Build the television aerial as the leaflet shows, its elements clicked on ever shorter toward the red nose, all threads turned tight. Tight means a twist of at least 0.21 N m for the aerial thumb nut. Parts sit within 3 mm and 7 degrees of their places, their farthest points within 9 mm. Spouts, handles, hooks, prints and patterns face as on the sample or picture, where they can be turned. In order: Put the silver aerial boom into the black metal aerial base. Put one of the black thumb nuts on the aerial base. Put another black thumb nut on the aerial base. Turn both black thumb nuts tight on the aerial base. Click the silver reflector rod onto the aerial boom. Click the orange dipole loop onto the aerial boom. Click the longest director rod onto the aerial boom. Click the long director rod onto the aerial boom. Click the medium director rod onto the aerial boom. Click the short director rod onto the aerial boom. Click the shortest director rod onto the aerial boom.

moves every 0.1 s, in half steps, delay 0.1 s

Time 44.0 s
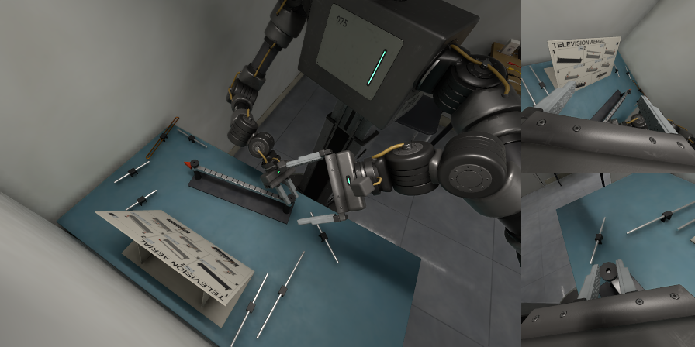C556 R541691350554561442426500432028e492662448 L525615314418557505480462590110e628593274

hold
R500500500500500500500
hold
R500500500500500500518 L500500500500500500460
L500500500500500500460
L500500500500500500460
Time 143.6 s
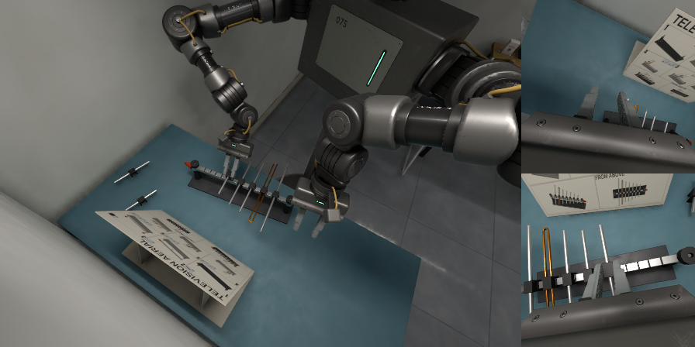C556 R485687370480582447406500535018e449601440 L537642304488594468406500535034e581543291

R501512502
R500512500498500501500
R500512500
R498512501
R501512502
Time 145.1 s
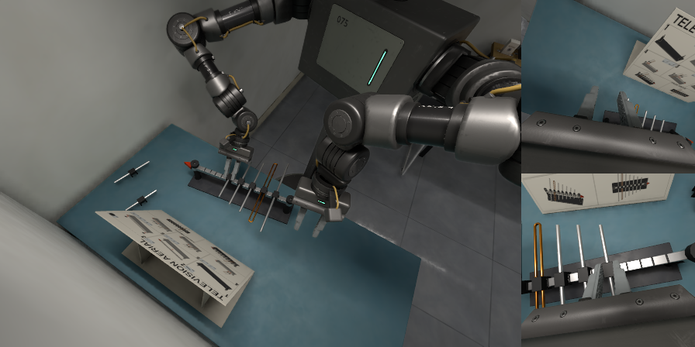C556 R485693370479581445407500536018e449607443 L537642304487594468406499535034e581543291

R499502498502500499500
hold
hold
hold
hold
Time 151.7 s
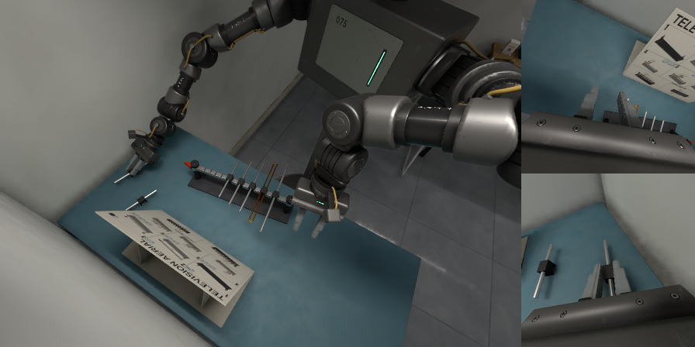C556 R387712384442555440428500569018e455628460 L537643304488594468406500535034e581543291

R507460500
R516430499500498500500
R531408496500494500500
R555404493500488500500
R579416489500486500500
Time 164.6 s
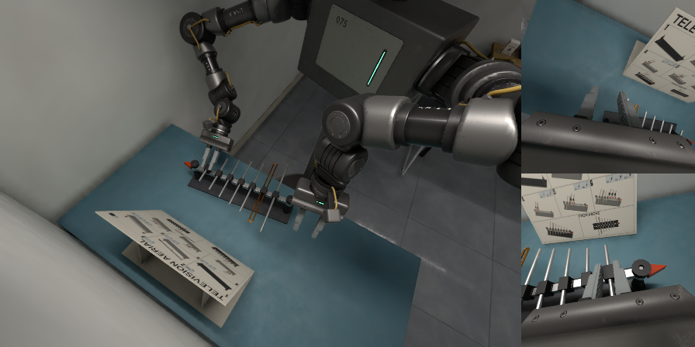C556 R464690377470555422407500536018e452621479 L537643304487594468406500535034e581543291

R500512500
R500512500
R501512502
R502516503
R502520503
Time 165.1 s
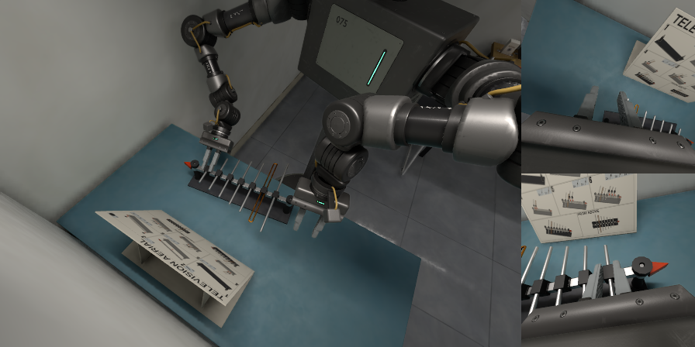C556 R464692377470554421407500536018e452623479 L537642304487594468406500535034e581543291

R505522504
R505528504
R505532504e505512492
R506538506e506516491
R506542506e509520492
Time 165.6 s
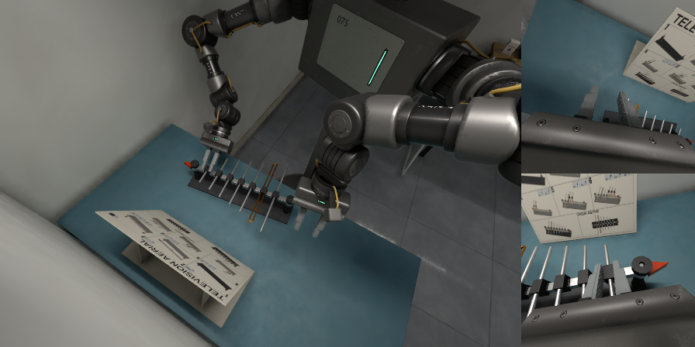C556 R464692377470553421407500536018e452622478 L537642304487594468406499535034e581543291

R496504498502500499500
R499502498
hold
hold
hold
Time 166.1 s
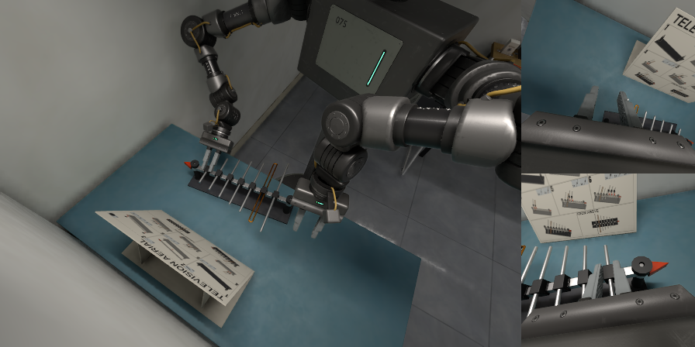C556 R464692377470554422407500536018e452622478 L536643304488594468406500535034e581543291

hold
R501500502502498499500
R501496502
hold
L501500502
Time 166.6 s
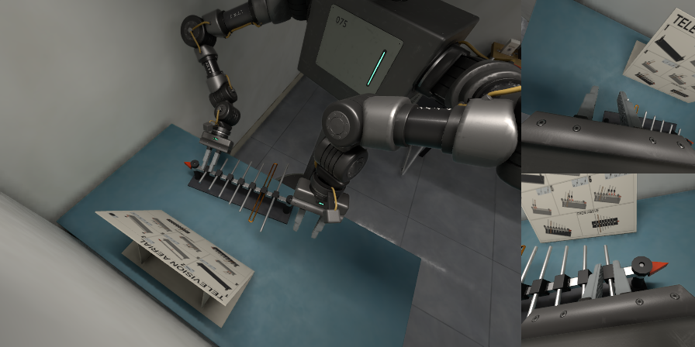C556 R464692377470554422407500536018e452622478 L536643303488594468406500535034e581543291

hold
hold
hold
R500500500500500500500
hold
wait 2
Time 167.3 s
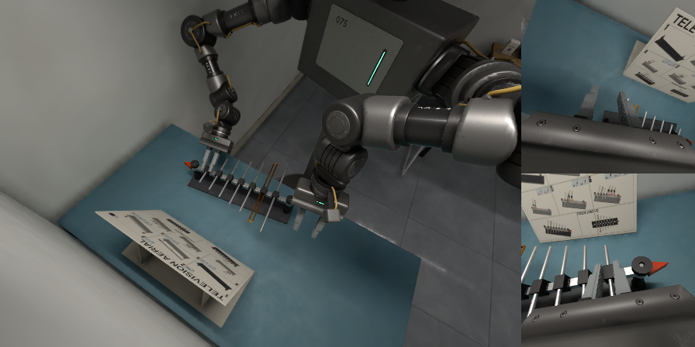C556 R464692377470554422407500536018e452622478 L536643304488594468406500535034e581543291

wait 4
R500500500500500500516
hold
hold
hold
R500496500
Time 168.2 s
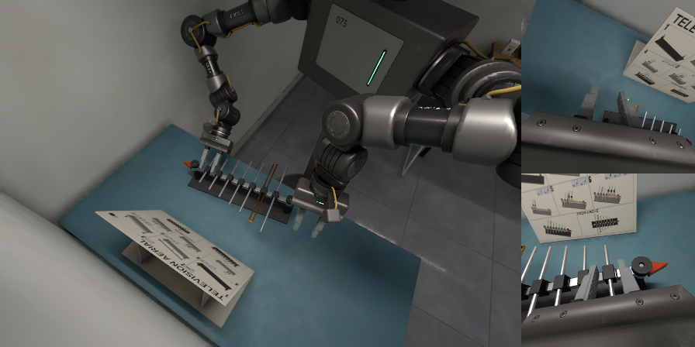C556 R464692377470554422407500536034e452622478 L536643304488594468406500535034e581543291

R503478501
R508456502
R519432504
R530420506
R546416508
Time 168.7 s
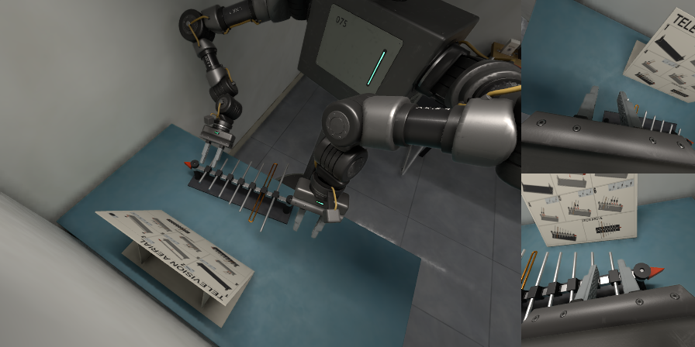C556 R467680378470554422407500536034e450617481 L536643304488594468406500535034e581543291

R554426510e494486502
R553442508
R542458506
R524478504
R508492502
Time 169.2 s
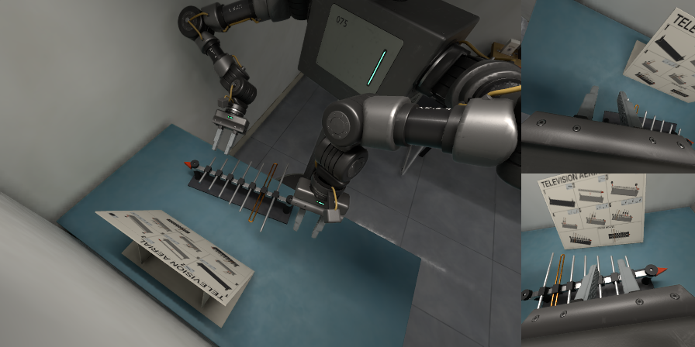C556 R478667380470554422407500536034e450617481 L537643304487594468406500535034e581543291

hold
hold
hold
hold
hold
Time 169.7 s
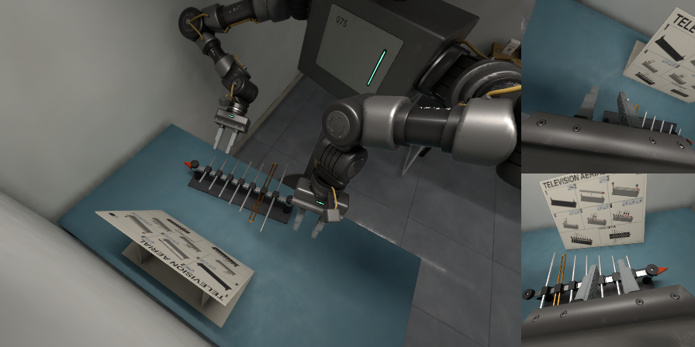C556 R478666380470554422407500536034e451618481 L537643304488594468406500535034e581543291

hold
hold
hold
hold
hold
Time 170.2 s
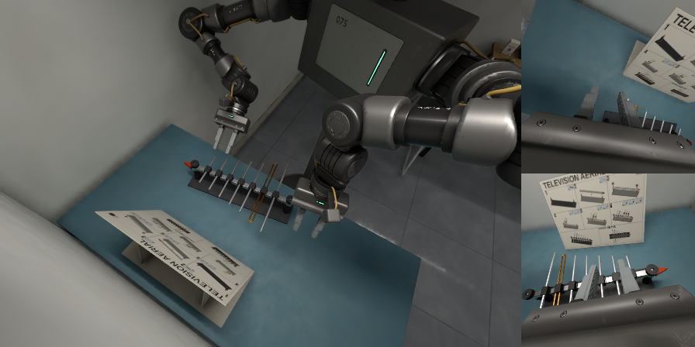C556 R478666380470554422407500536034e451618481 L536643304488594468406500535034e581543291

done
